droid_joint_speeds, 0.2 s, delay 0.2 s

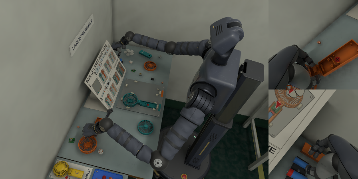R joints 56 17 -29 47 36 -59 -4, 751 -248 71, 0 0 -100, 98 19 0, 25, tips 15 27 124, 23 67 126, 6 66 125, -10 40 66, -21 39 60. L joints 16 47 -12 93 38 -64 19, 565 421 49, 1 0 -100, -99 -12 -1, 10, tips 15 -29 124, 15 -64 125, 7 -44 68, -10 -40 60, -21 -40 54. Torso joints 698. Base. Camera 159 880 1169, 22 -61 -76, -91 -40 6

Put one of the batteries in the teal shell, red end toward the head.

[0.00, 0.00, 0.00, -0.01, 0.00, 0.01, -0.01, 0.74, 0.000, 0.000, 0.000, 0.000, 0.000, 0.000, 0.000, 0.000, 0.000, 0.000, 0.000, 0.000, 0.000, 0.000, 0.000, -0.67, 0.29, 0.24, 0.71, 0.28, 0.19, -0.18, 1.00, 0.000, 0.000, 0.000, 0.000, 0.000, 0.000, 0.000, 0.000, -0.005, 0.000, -0.003, -0.006, 0.000, 0.000, 0.000, 0.000, 0.001, 0.000, 0.00]
